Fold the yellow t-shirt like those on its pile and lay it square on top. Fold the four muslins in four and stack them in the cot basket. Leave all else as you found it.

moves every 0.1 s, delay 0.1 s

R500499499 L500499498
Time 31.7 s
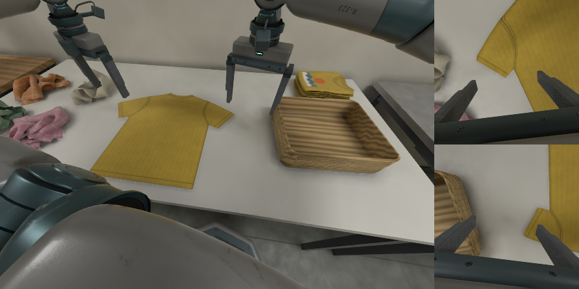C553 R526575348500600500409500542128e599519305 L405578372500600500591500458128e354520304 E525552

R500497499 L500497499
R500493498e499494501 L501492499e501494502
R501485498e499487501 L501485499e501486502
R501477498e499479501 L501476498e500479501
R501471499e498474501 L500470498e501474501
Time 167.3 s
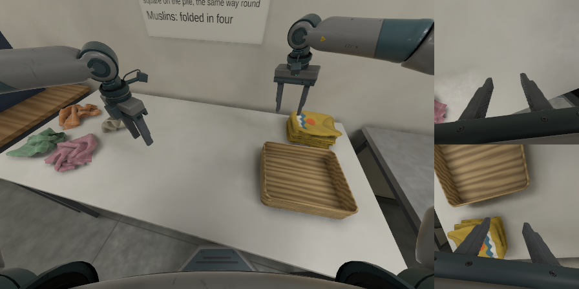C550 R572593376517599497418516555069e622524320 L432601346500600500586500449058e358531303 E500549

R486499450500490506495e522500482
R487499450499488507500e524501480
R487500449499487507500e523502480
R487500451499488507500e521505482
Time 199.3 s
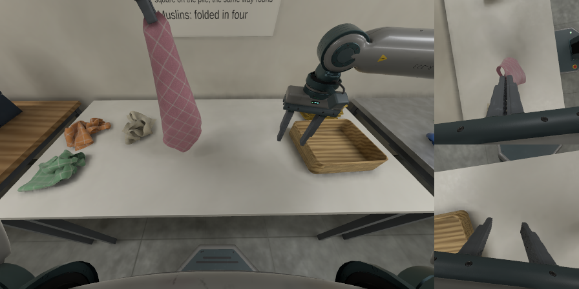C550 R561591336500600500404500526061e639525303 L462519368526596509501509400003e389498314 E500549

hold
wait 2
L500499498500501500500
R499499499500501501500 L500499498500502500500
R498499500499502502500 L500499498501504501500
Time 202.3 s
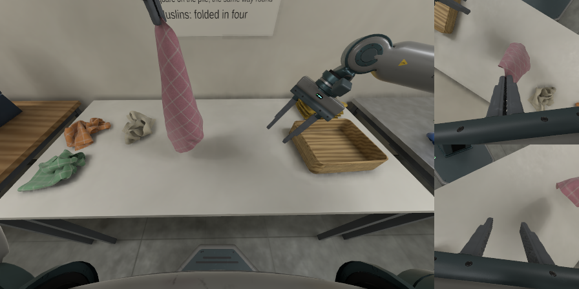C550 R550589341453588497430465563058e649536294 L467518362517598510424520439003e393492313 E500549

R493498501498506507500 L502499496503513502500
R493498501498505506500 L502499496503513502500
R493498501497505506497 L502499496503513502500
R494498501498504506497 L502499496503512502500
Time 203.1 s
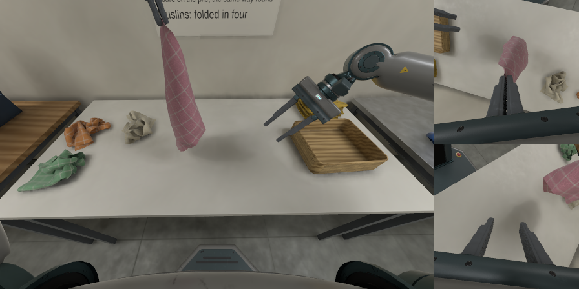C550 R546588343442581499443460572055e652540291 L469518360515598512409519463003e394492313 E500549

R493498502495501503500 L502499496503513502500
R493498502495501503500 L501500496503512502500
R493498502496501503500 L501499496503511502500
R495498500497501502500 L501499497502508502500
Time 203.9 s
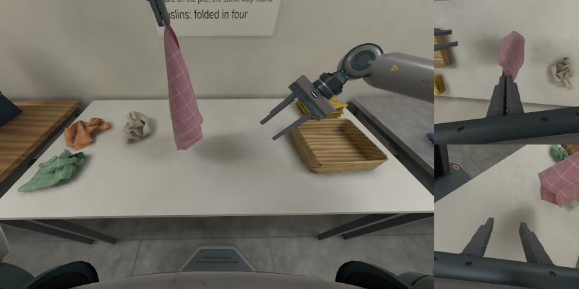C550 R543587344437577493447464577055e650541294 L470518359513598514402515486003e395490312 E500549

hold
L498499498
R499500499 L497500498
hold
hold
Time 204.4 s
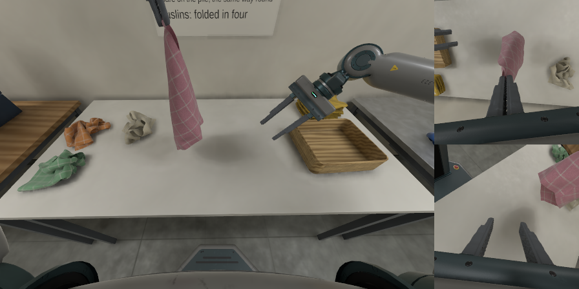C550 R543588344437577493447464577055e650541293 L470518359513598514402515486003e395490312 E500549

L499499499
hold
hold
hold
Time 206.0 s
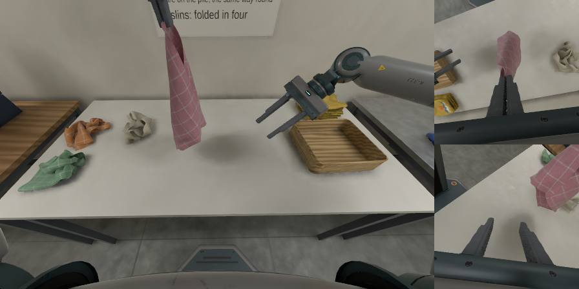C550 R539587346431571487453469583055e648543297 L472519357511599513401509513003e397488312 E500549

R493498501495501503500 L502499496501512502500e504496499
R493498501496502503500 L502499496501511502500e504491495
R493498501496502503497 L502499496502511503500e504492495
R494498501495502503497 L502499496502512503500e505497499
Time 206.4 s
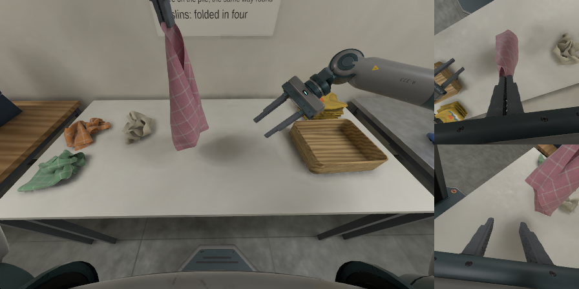C550 R536587346428567483455473585055e647544299 L473519356509599512404506528003e398487311 E500549

R494498501495501504500 L502499496501512503500e505500503
R494498501495501504500 L502499497501512503500
R493498501495501503500 L502499496501512503500
R493499501495502503500 L502499495501512503500
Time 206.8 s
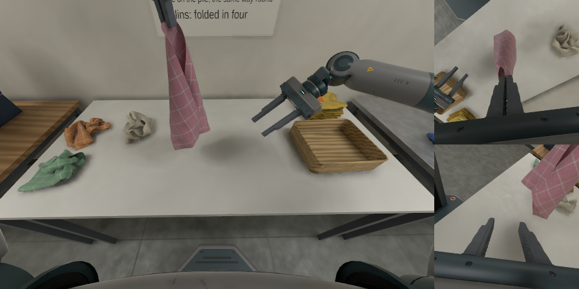C550 R534586347425563481458476588052e646545300 L474519355507599513409501542003e400486311 E500549

R493498500495502503500 L502499495501511502500
R493498500495502503500 L502500496501511502500
R493498501495501503500 L502500496501512503500
R493498501495501503500 L502499496501512503500
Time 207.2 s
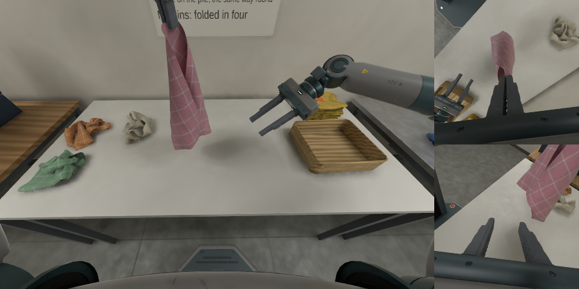C550 R533586348422560479460480590052e645547301 L475519354506599513415498552003e401486312 E500549

R493499501495501504500 L502499496501512503500
R493499501495502503500 L502499496501512503500e504500501
R492498501495502504500 L502499496501512503500
R491497501494502504500 L502499495502515503500
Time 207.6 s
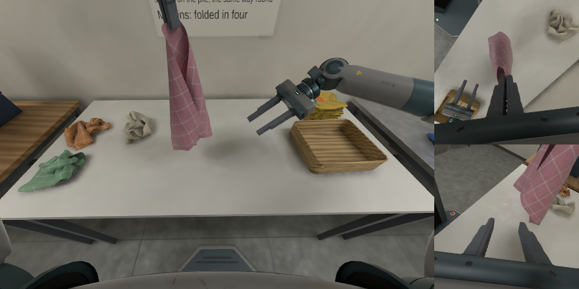C550 R531586348420555476462484591052e644549303 L476519353504599513423495564003e402487313 E500549

R490497501492502505500 L503499495502518504500
R489498502492502505500 L504500495502519504500
R489498502492503505500 L504499495502519505500
R491498502493503505500 L503499495502517504500
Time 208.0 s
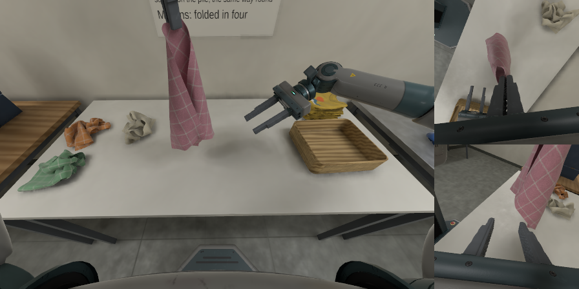C550 R527585349416548474465491593052e642551305 L478519352503599515439490579003e404487314 E500549

R492498501494502504500 L503499495501515504500
R493498500495501504500 L502499495501513503500
R493499500495501503500 L502500496501511503500e507510510
R494499500496501502500e496502504 L501499497501509502500e507516515
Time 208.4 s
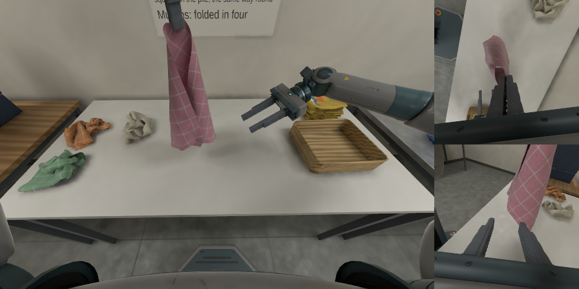C550 R525585350414542473468496595052e641554306 L479519351501599516454486588003e405488315 E500549

R495498500497501502500 L501500498501507502500e509521519
L500499498
R497499500499501501500 L500500497500503501500e505513511
R498499499 L500499497500501500500
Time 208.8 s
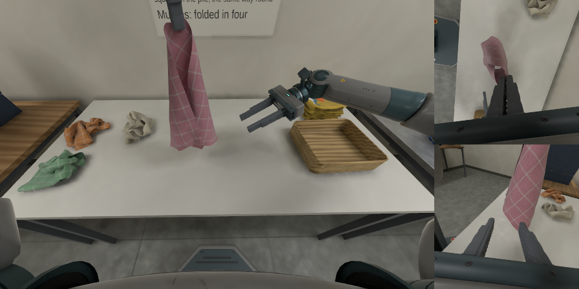C550 R523585350412538471469499595052e640555307 L480518350500598517464484592003e407493320 E500549

hold
hold
hold
hold
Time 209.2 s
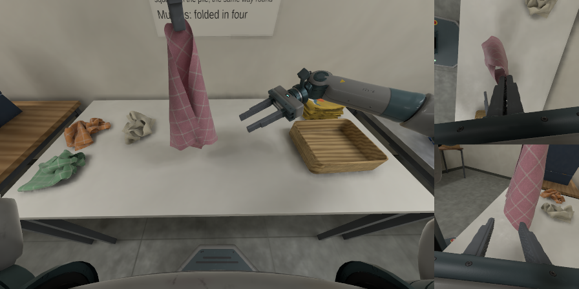C550 R523585350412537472469500595052e640555307 L480519350500598517466484592003e408494321 E500549

hold
hold
hold
hold
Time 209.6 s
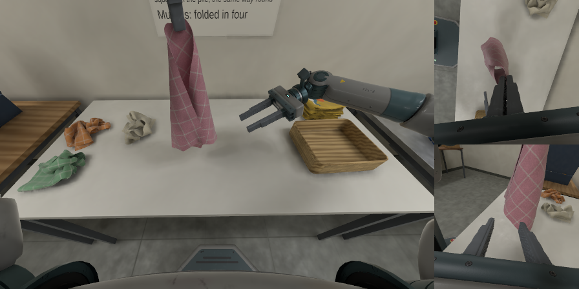C550 R523585350412537472469500595052e640555307 L480519350500598517465484592003e408494321 E500549

hold
hold
hold
hold
R498496497500501500497
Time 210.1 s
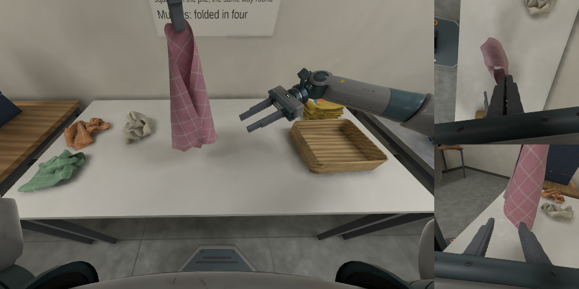C550 R523585350412537472470500595052e640555307 L480519350500598517465484592003e408494321 E500549

R497492495500503500495
R494484490500505499500
R491478486500508499500
R487472483500511498500
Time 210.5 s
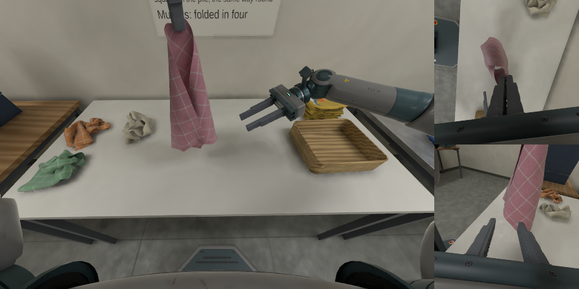C550 R522582349411538475473500596047e642554305 L480519350500598517465484592003e408494321 E500549

R485469482500513498495
R482468481500514498500
R480469482500514499500e508471487
R478470484500514499500
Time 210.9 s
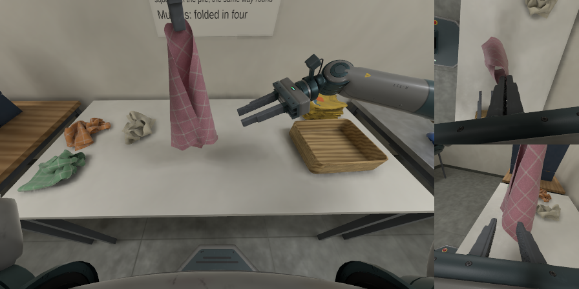C550 R518573344409540487486500599042e646547300 L480519350500598517465484592003e408494321 E500549

R477471486501514499495
R476473488501514498500
R475475489500514498500
R475477491500514499500
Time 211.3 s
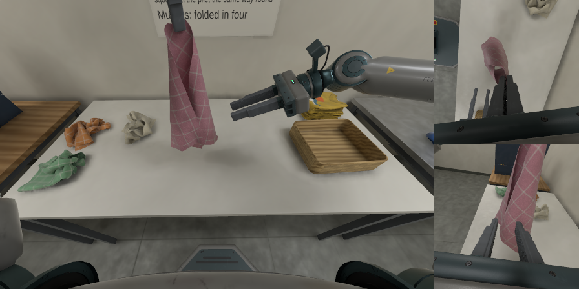C550 R509563339409542505505500600037e646534297 L480519350500599517465484592003e408494321 E500549

R474480492500514500500e479436497
R476483493500512500495e473431495
R479486493500510500500e467428492
R481489493500507500500e456417487
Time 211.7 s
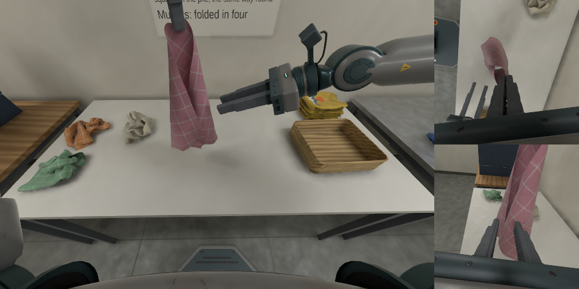C550 R501556337411542519521500598032e640512296 L480519350500599517465484592003e408494321 E500549

R484491494500506500500e445412480
R486492496500507500500e439416478
R485491498500508500500e436428478
R482491498500509500500e437441482
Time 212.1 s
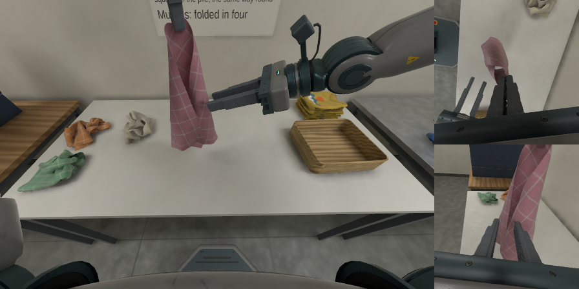C550 R496553335413542525527500596032e623483290 L480519350500599517465484592003e408494321 E500549

R483492499500508499500e447457486
R487494499500507499500e463473492
R493496499e479486496
R497498499e491495500
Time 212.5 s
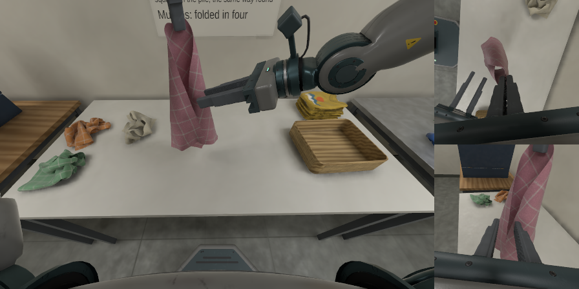C550 R491551335416542533537500593032e605466284 L480519350500598517465484592003e409494322 E500549

Re497500502
hold
hold
L499499498
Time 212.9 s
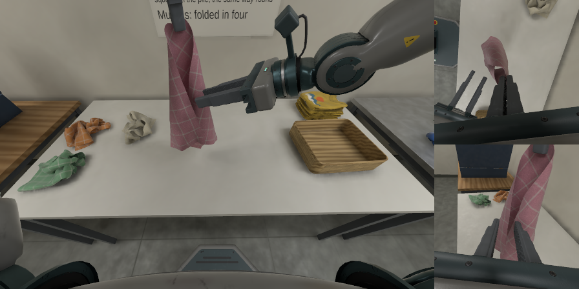C550 R490551335416542534538500593032e602464283 L480519350500598517465484592003e408494322 E500549

hold
hold
hold
hold
hold
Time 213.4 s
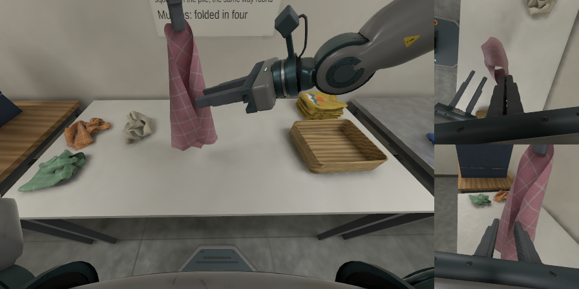C550 R490551335416542534538500593032e602464283 L480519350500598517465484592003e408494322 E500549

hold
hold
hold
hold
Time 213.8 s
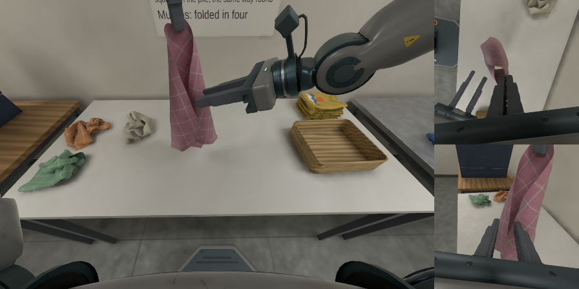C550 R490551335416542534538500593032e602464283 L480519350500598517465484592003e408494322 E500549

R498499499e502504505
R496500500501499500497e504507509
R493501501501498500500e504510514
R490503503500497500500e503513520
R486505504500496501500e503518526
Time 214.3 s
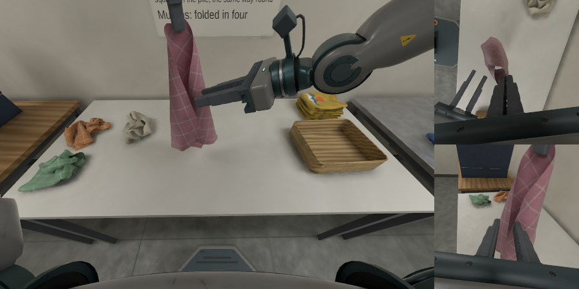C550 R489551335416542533537500593029e603466285 L480519350500598517465484592003e408494322 E500549

R483507505500495501500e503522531
R481509505500494501500e501524533
R480510505500494500500e498524533
R480512505501494500500
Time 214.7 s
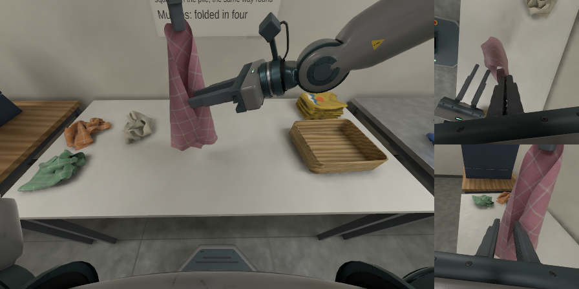C550 R484553337414542529532500595029e603471293 L480519350500598517465484592003e408494321 E500549

R480513505501494501500
R485515504501494501500
R491517502500494501497
R499518499500494500500
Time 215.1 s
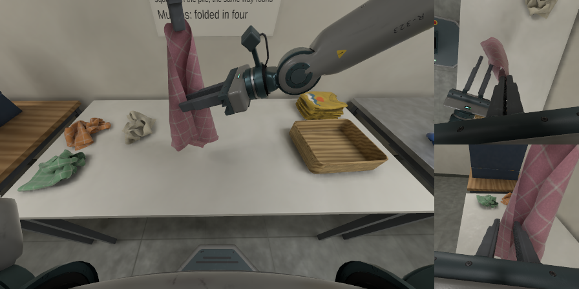C550 R477558339412541523525500597029e601479304 L480519350500598517465484592003e408494321 E500549

R505519496500494500500
R509520493500494501500
R510521492500493501500
R508521492500492501500
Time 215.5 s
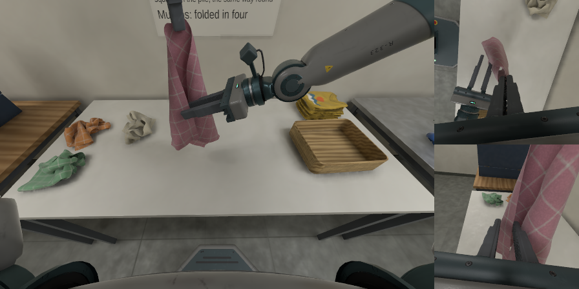C550 R478565339410541516518500598026e607489310 L480519350500598517465484592003e408494321 E500549

R506521494500491501500
R505521495500490501500
R505521495500490502500e536603517
R505520495500491502500e527595511
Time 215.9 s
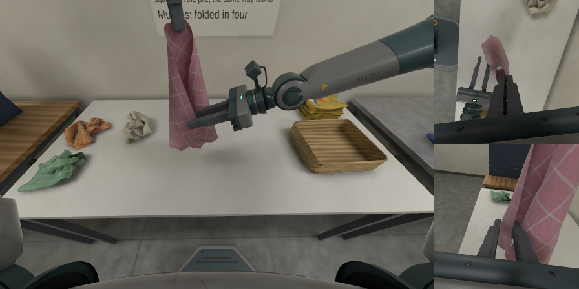C550 R480572337409540507507500600026e619513317 L480519350500598517465484592003e408494321 E500549

R504518494500491502497
R502516494500492502500
R501513495500493501500
R500510496500495501500
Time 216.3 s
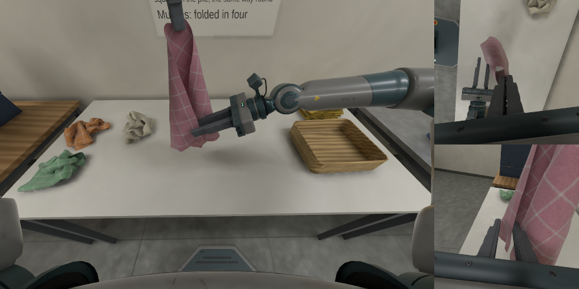C550 R482579336408538497497500600026e626541320 L480519350500598517465484592003e408494321 E500549

R499507497
R499504497500498501500
hold
hold
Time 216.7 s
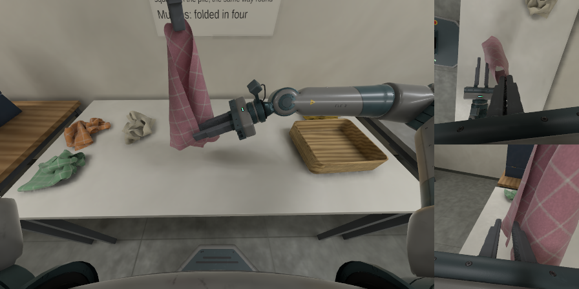C550 R482582335408537493492500600023e626549320 L480519350500598517465484592003e408494321 E500549

hold
hold
hold
hold
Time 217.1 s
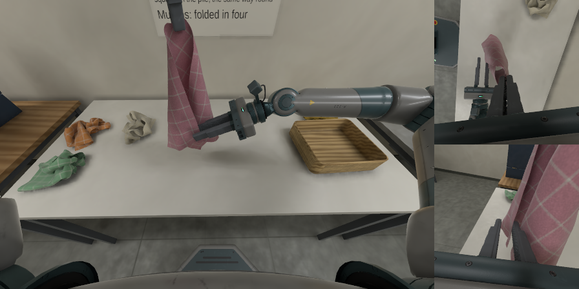C550 R482582335407537492491500600023e627550320 L480519350500598517465484592003e408494321 E500549

hold
hold
hold
hold
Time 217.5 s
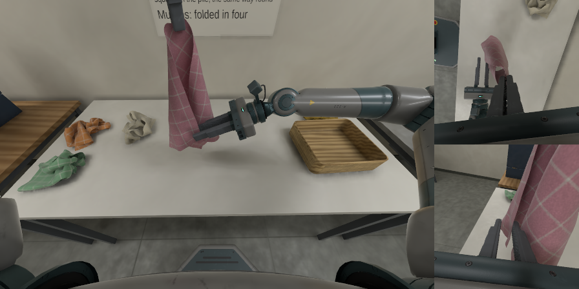C550 R482582335407537492491500600023e627550320 L480519350500598517465484592003e408494321 E500549

hold
hold
hold
hold
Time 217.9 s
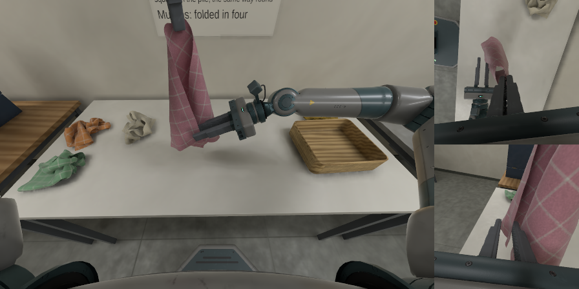C550 R482582335407537492491500600023e627550320 L480519350500598517465484592003e408494321 E500549

hold
hold
hold
hold
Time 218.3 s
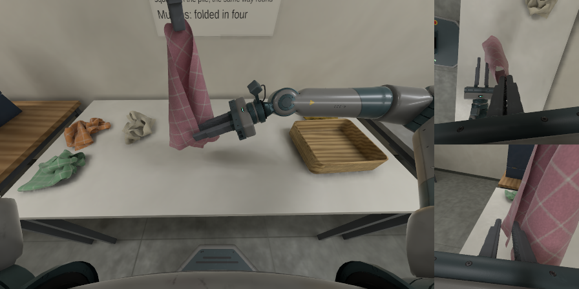C550 R482582335407537492491500600023e627550320 L480519350500598517465484592003e408494321 E500549

hold
hold
hold
hold
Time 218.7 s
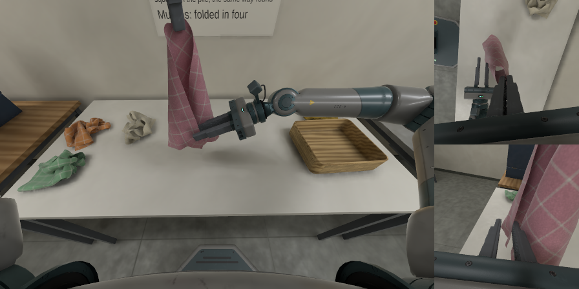C550 R482582335407537492491500600023e627550320 L480519350500598517465484592003e408494321 E500549

hold
hold
hold
hold
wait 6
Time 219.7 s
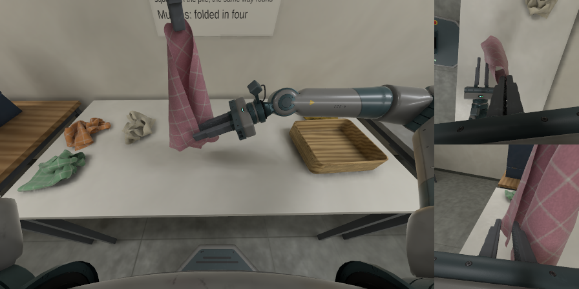C550 R482582335407537492491500600023e627550320 L480519350500598517465484592003e408494321 E500549

R499503499
R499507500
R498512500
R498515501
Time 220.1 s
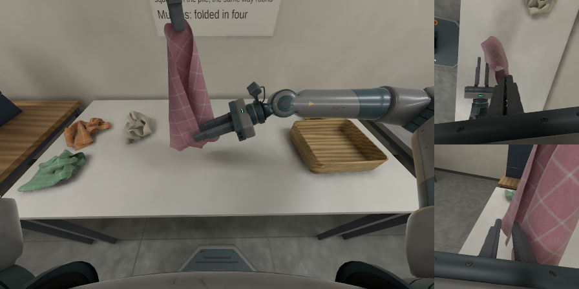C550 R482584335407537492491500600023e627551320 L480519350500598517465484592003e408494321 E500549

R498517500
R499518500
R499515500
R499511500
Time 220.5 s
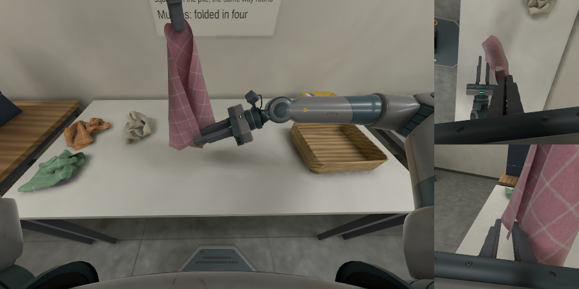C550 R482589336407537492491500600023e626555321 L480519350500598517465484592003e408494321 E500549

R499506500
R499502499
hold
R499499499500500499493
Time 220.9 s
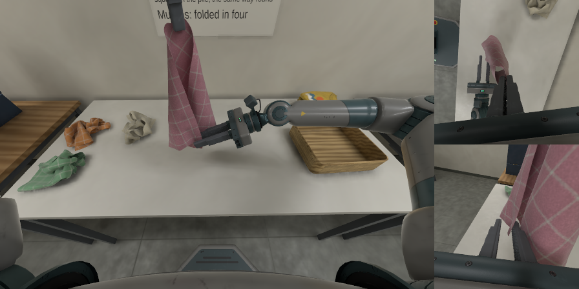C550 R481592336407537492491500600023e626557321 L480519350500598517465484592003e408494321 E500549

hold
hold
hold
R500499498501500500493
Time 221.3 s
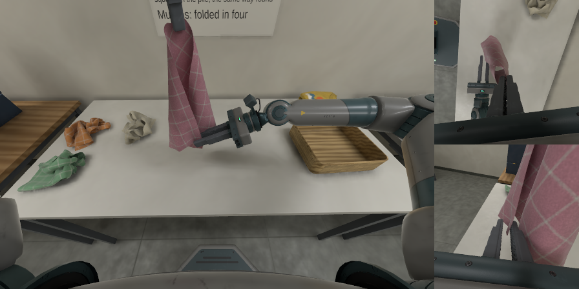C550 R481592336408538492491500600016e625557321 L480519350500598517465484592003e408494321 E500549

hold
hold
R499499499
R499499499500500500495
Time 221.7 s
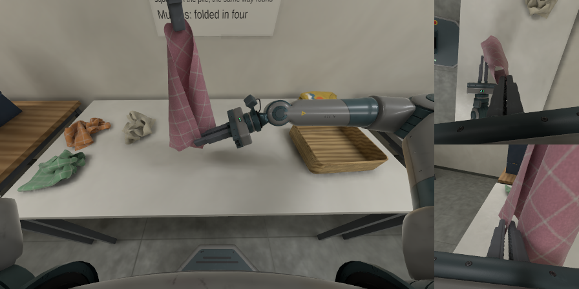C550 R481592336408538492491500600008e625556321 L480519350500598517465484592003e408494321 E500549

hold
hold
hold
hold
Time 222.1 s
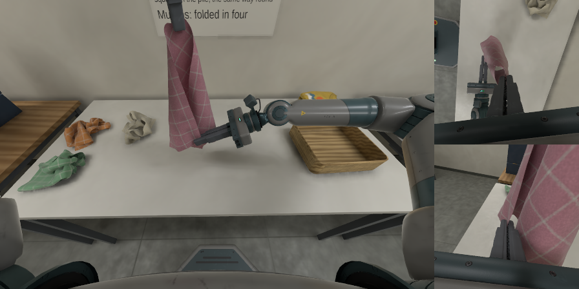C550 R481592336408538492491500600002e625556321 L480519350500598517465484592003e408494321 E500549

hold
hold
hold
hold
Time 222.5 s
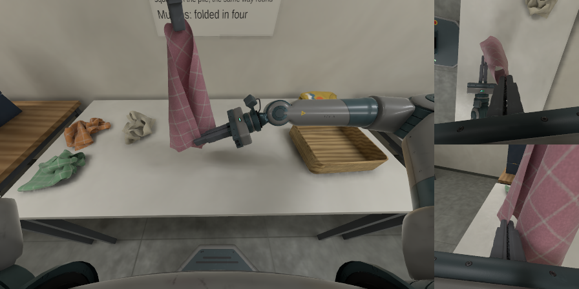C550 R481592336408537492491500600002e625556321 L480519350500598517465484592003e408494321 E500549

R500499499 L499499499
R501499499 L499499499500499500500e498497497
R504499499500500499500 L499499500500496499500e497494494
R506498499500500498500 L498499499500494498500e495491492
R509497499500500497500 L498499499500491497500e494490490
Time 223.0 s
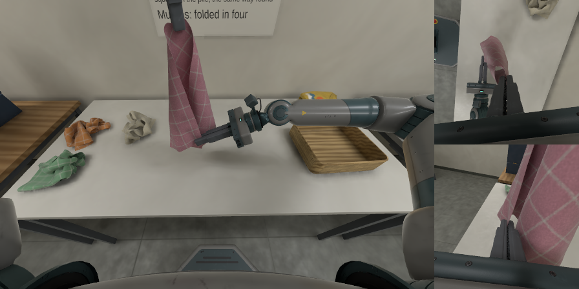C550 R482592336408538492491500600002e626556321 L480519350500599517463484592003e408493320 E500549

R511497499500500497500 L497499499500489497500e493488488
R513497500500500496500 L496500500499486496500
R516495501501500496500 L496499501499484495500
R518494502501500495500 L496500502499481494500e493498496
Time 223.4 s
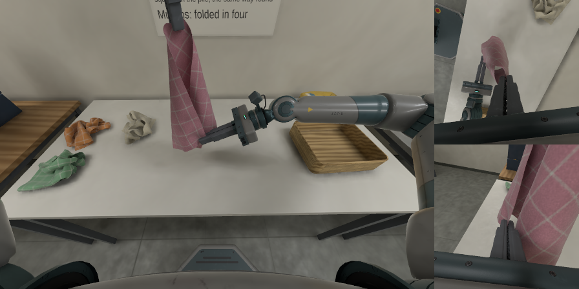C550 R486591336409541492491500600002e628554319 L479519351501599517452486587003e405489316 E500549

R520494502501500494500 L496501502499479494500e493498496
R518494502500500495500 L496501502500481495500
R515495502500500495500 L496501502500484496500
R512495502500500496500 L496501502500487496500
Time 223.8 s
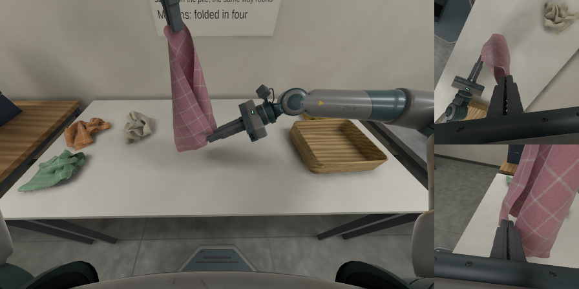C550 R492590337412546493491500600002e632550316 L478519352504599516433491574003e403488315 E500549

R511495502500500496500 L497501502499488496500
R511495503500500497500 L497501502499488496500
R511495503501500497500 L497500501500488497500
R511495503501500497500 L497500501500488497500
